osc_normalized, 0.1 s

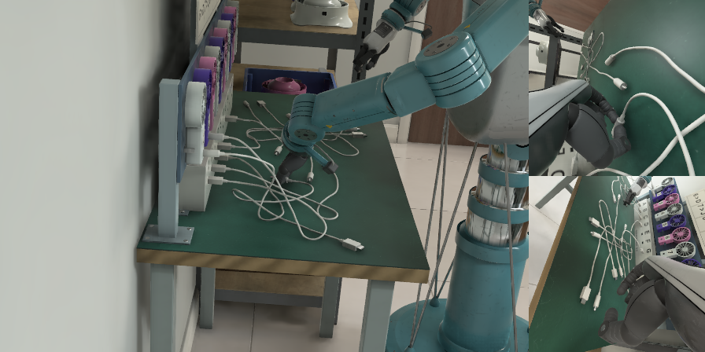R 328 -325 100, 34 -20 -92, 51 86 0, 15, tips 18 26 106, 17 68 108, 7 43 74. L 502 218 2, 46 -13 -88, 28 96 0, 0, tips 18 -36 106, 18 -57 108, 6 -44 65. Base. Camera 453 1626 605, 5 -92 -39, -99 -8 6

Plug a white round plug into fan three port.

[0.000, 0.000, 0.000, 0.000, 0.000, 0.000, 0.68, 0.000, 0.000, 0.000, 0.000, 0.000, 0.000, 0.000, 0.000, 0.000, 0.014, -0.001, 0.066, -0.002, 0.002, 0.011, 1.00, -0.006, 0.027, 0.017, -0.010, -0.019, 0.017, 0.000, -0.006, -0.004, 0.000, 0.000, 0.000]
